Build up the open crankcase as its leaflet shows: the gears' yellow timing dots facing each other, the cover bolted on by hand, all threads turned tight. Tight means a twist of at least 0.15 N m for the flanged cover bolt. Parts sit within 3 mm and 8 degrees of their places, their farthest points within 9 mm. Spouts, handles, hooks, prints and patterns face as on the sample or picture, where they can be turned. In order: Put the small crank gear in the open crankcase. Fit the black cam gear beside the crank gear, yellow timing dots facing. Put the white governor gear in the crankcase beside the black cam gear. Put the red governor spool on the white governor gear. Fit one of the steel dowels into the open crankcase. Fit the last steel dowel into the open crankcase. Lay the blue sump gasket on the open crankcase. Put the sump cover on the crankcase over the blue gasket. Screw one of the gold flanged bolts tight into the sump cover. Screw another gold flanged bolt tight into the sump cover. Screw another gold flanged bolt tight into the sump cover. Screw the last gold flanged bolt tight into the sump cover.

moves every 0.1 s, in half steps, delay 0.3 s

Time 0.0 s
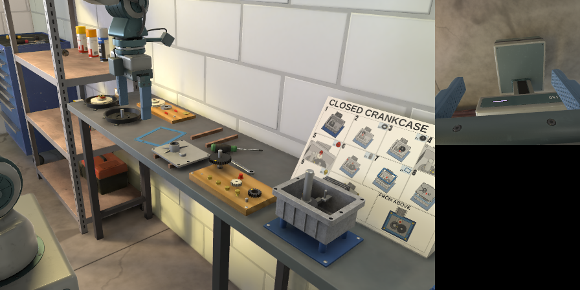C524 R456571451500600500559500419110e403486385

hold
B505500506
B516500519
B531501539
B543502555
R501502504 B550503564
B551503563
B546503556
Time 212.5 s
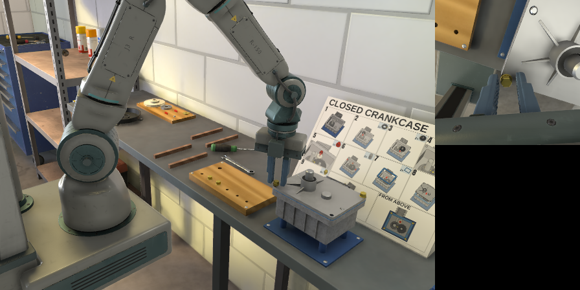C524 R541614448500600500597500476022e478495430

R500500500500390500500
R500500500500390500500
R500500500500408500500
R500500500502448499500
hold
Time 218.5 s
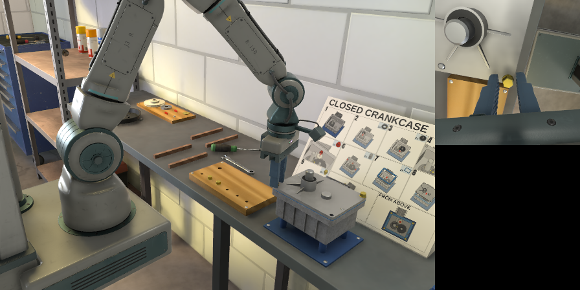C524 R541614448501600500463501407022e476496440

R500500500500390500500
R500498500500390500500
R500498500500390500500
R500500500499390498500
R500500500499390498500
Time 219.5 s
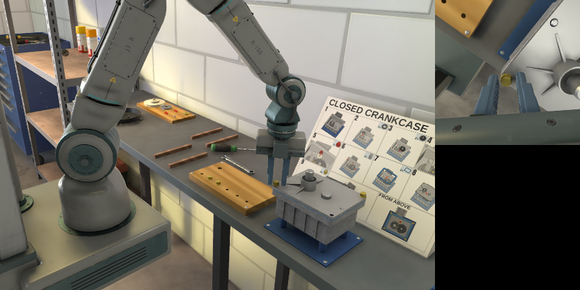C524 R541614448500600500600500506022e478495429

R500500500500390500500
R500500500500406500500
R500500500500448500500
R500500500500484500500
hold
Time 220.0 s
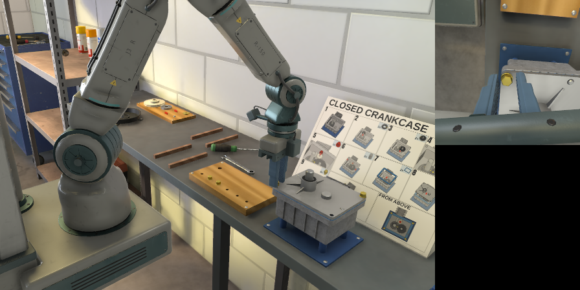C524 R541614448500600500552500585022e480496424

R500500500500500500487
hold
hold
hold
R500500500500518500500
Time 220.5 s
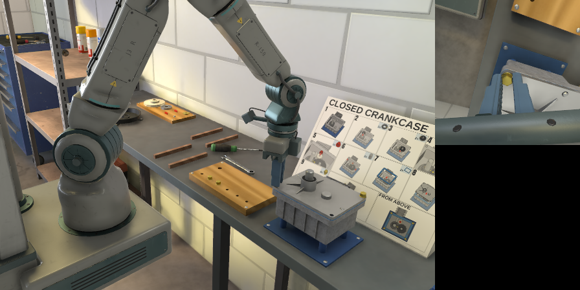C524 R541614448500600500546500589012e480496423

R500500500500558500496
R500500500500594500500
R501500502500608500500
R501500502500610500500
R501500502502610499500
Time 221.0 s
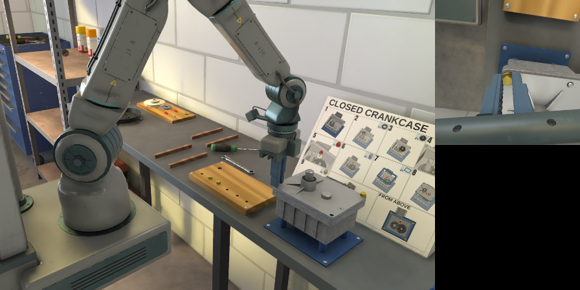C524 R541614447500600500575500566012e479496426

R501500502502610499500
R503500503500610500500
R503500503500610500500
R504500502502610499500
R504500502502610499500
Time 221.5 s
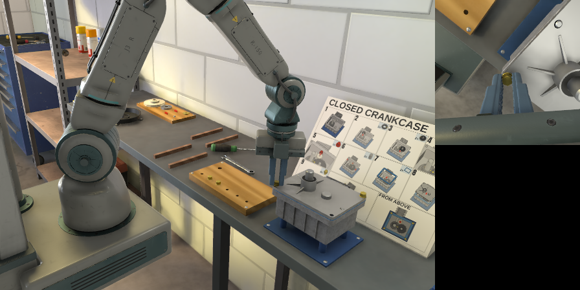C524 R540614447500600500596500472012e478495431

R504500502500610500500
R504500502500610500500
R506500501502610499500
R506500501502610499500
R506500501500610500500
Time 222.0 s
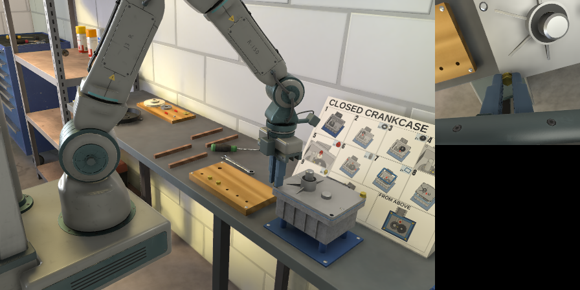C524 R540614448500600500528500404012e477495437

R506500501500610500500
R504500499500612500500
R504500499500612500500
R506500498500610500500
R503500497500610500500
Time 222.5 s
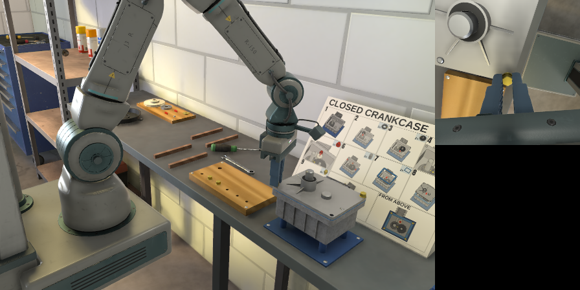C524 R540614448500600500433500425012e475496443

R503500497500610500500
R503500497500610500500
R503500497500610500500
R502500496500610500500
R502500496500610500500
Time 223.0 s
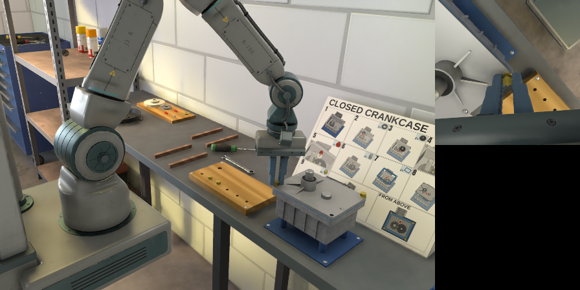C524 R540614448500600501401500516012e474498450

R500500497500594500500e496514539
R500500497500554500500
hold
hold
R500500497498498501510
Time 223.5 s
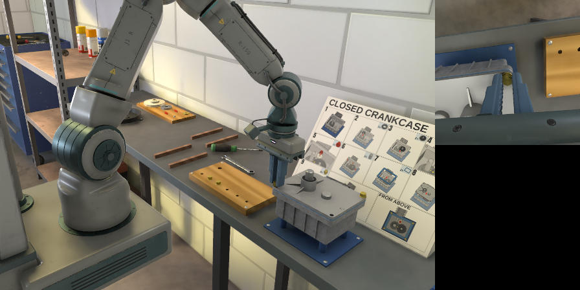C524 R541614448501600501446500584012e473500458

hold
R500500500500496500500
R500500500500464500500
R499500498500422500500
R500500500500396500500
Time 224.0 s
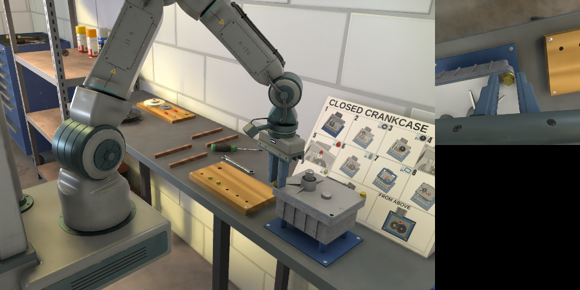C524 R541614448500600500445500584022e473500458

R500500500500390500500
R500500500500390500500
R500500500502390499500
R500500500500390500500
R500500500500390500500
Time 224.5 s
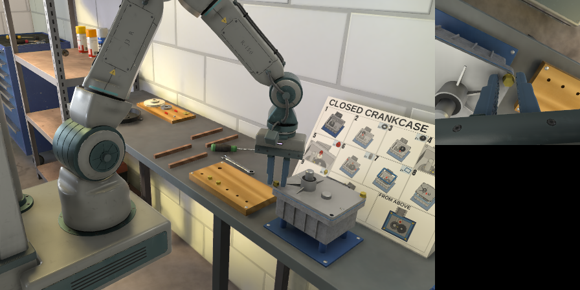C524 R541614448500600500401500512022e474498450

R500500500500390500500
R500500500500390500500
R500498500500390500500
R500498500500390500500
R500500500500390500500
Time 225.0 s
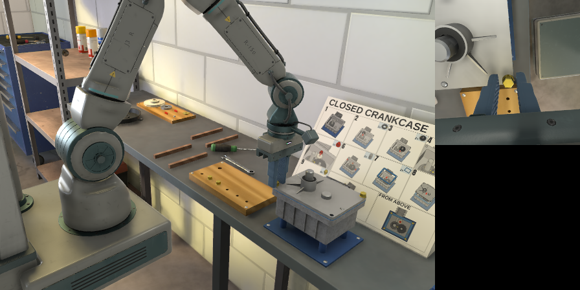C524 R541615448500600500437500423022e476496443

R500502500500390500500
R500500500500390500500
R500500500500390500500
R500500500500392500500
R500500500500392500500
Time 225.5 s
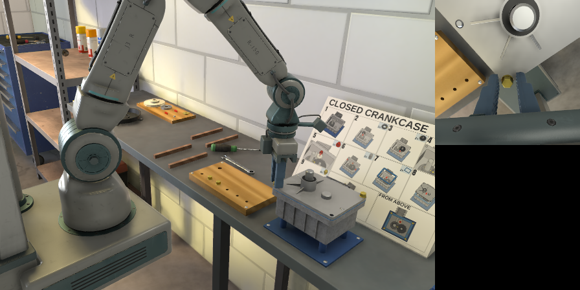C524 R541615448500600500532500405022e477496437

R500498500500390500500
R500498500500390500500
R500500500500390500500
R500502500500390500500
R500500500502390499500
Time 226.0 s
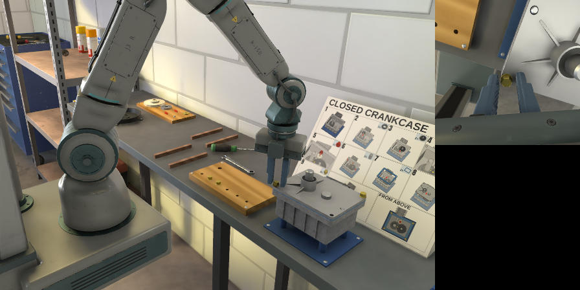C524 R541614448500600500597500476022e478495431

R500500500502390499500
R499500498499390498500
R500500500499392498500
R500500500500426500500
R500500500500470500500
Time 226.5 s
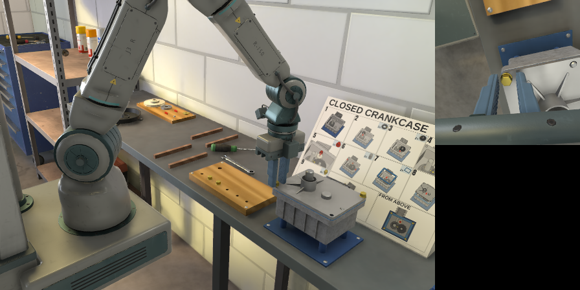C524 R541614448501600500572499569022e480496426

R500500500500494500500
R500500500500500500487
hold
R500500500
hold
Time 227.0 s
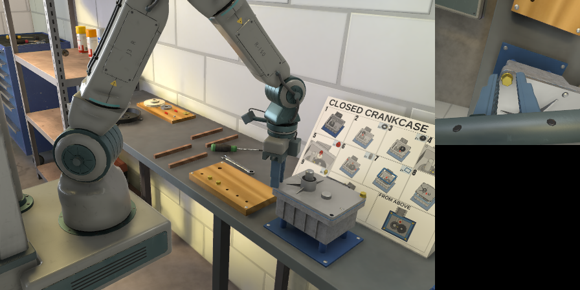C524 R541614448501600500546500589022e480496424

R500500500500504500500
R500500500500536500496
R500500500500578500500
R500500500500604500500
R501500502501610502500
R501500502501610502500
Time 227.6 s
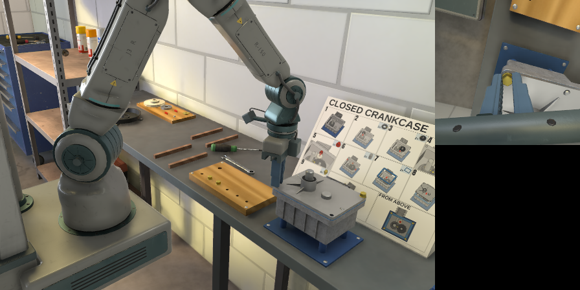C524 R541615448501600500561500579012e480496425

R501500502500610500500
R501500502500610500500
R503500503500610500500
R504500502500610500500
R504500502500610500500
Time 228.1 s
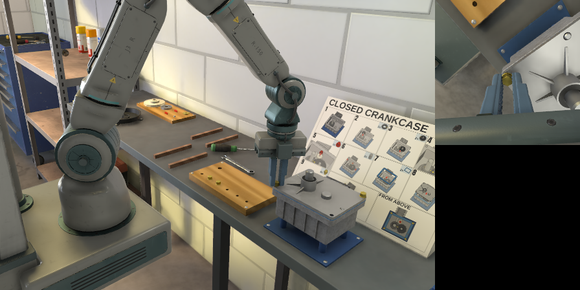C524 R540615447500600500600500492012e478495431

R504500502500610500500
R504500502500610500500
R504500502500610500500
R506500501500610500500
R506500501500610500500
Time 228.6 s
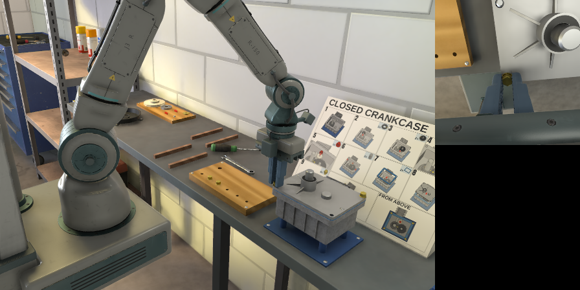C524 R540615448500600500546500411012e477495436

R506500501500610500500
R504500499502612499500
R504500499502612499500
R504500499500610500500
R504500499500610500500
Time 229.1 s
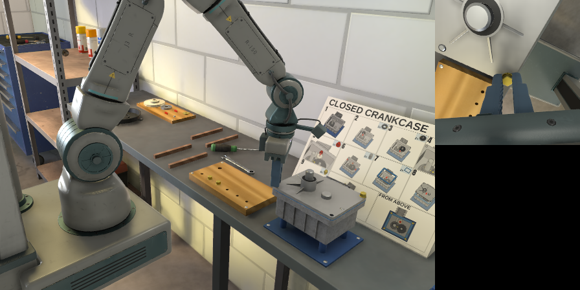C524 R540615448500600500450500413012e476496442

R503500497500610500500
R503500497500610500500
R503500497500610500500
R503500497500610500500
R502500496500610500500
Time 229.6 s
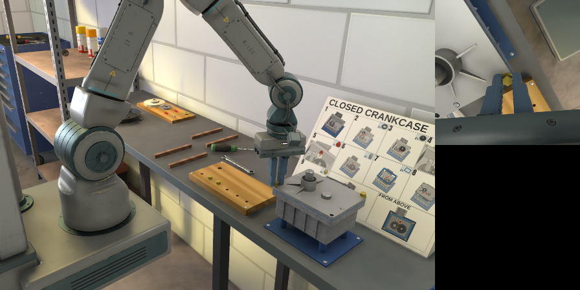C524 R540615448500600500400500496012e474498450

R502500496500608500500
R500500497500574500500
R500500497500532500500
hold
hold
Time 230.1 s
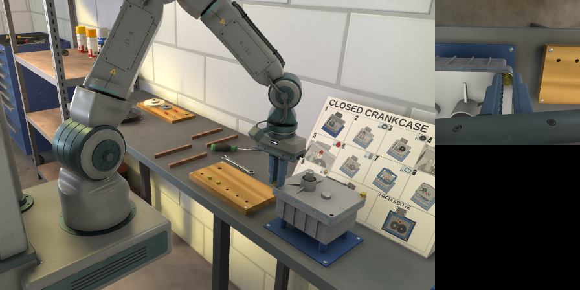C524 R541615448501600501441500581012e473500458

R500500497500498500510
hold
hold
hold
R500500500500498500500
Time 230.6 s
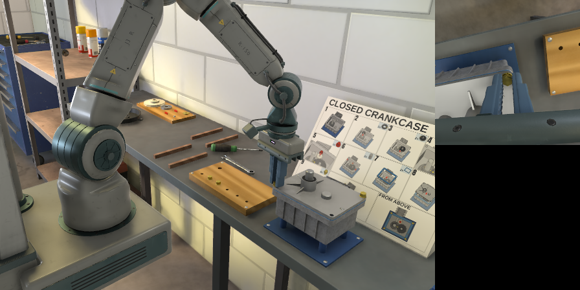C524 R541615448501600501446500584022e473500458

R500500500500466500500
R500500500500426500500
R500500500500402500500
R500500500500396500500
R500500500500396500500
R500498500500396500500
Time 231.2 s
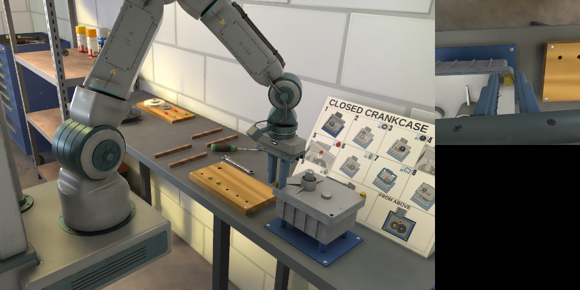C524 R541615448500600501420500560022e474499454

R500498500500396500500
R500500500500396500500
R500500500502396499500
R500500500502396499500
R500500500500396500500
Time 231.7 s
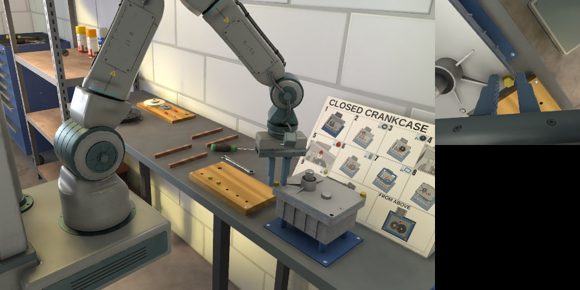C524 R541615448500600500405500470022e475497446

R500500500500396500500
R500500500500396500500
R500500500499398498500
R500500500499396498500
R500500500500396500500
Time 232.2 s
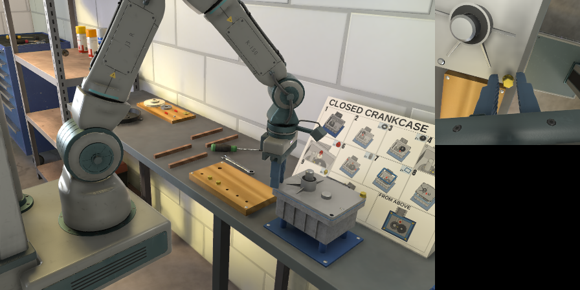C524 R541615448500600501469501405022e477496440

R500500500500396500500
R500500500500396500500
R500500500500396500500
R500498500500396500500
R500500500500396500500
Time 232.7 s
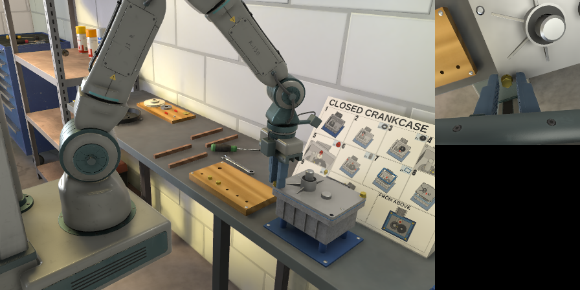C524 R541615448501600500560500420022e478495434

R500500500500400500500
R500500500500432500500
R500500500500470500500
hold
R500500500500500500479
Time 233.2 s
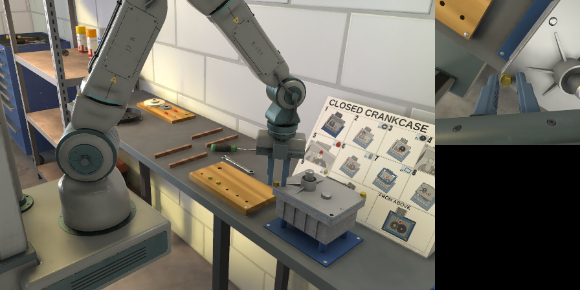C524 R541615448500600500600500498022e479496429

hold
hold
hold
R503500500500504497500
R503500500500538497500
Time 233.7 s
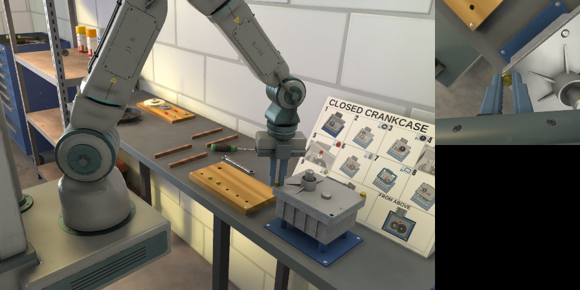C524 R540615448500600500600500505011e479496429

R503500500500580500500
R503500500500606500500
R503500500499614498500
R503500500499614498500
R503500500500614500500
R503500500500614500500
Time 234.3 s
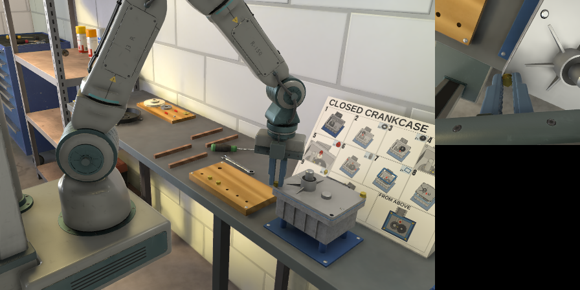C524 R540615448500600500586500449011e478495433

R503500500500614500500
R503500500500614500500
R503500500500614500500
R503500500500614500500
R503500500500614500500
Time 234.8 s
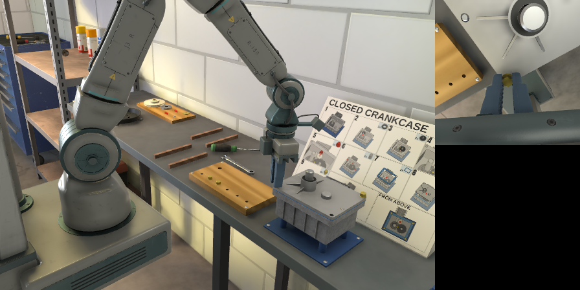C524 R540615448500600501512501401011e477496438

R503500500500614500500
R503500500500612500500
R503500500500594500500
R503500500501572502500
R503500500501560502500
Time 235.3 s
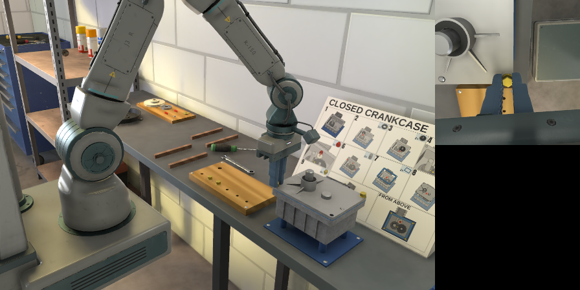C524 R540615448501600500415501447011e475497445

R502500499500558500500
R502500499500546500500
R503500500500532500500
R503500500500524500500
R500500500500496500500
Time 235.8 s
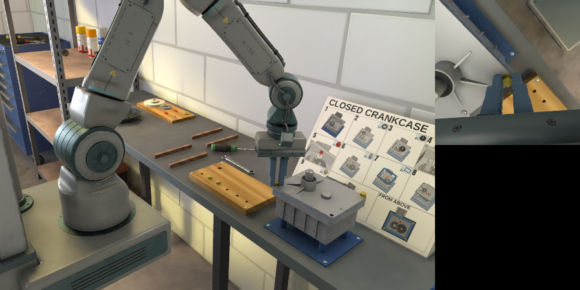C524 R540615448500600500400500503011e475498449

hold
hold
hold
hold
R500500500500514500500
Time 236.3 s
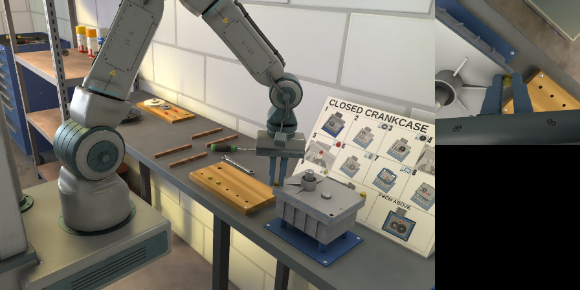C524 R540615448500600500400500510011e475498450

R502500499500530500500
R502500499500528500500
hold
hold
R500500500500504500516
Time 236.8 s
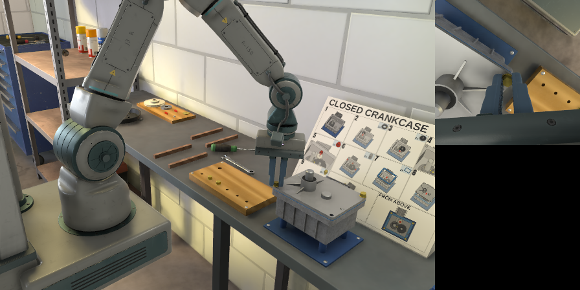C524 R540615448500600500402500521011e474498451

hold
hold
R500500500
R500498500
R500488500
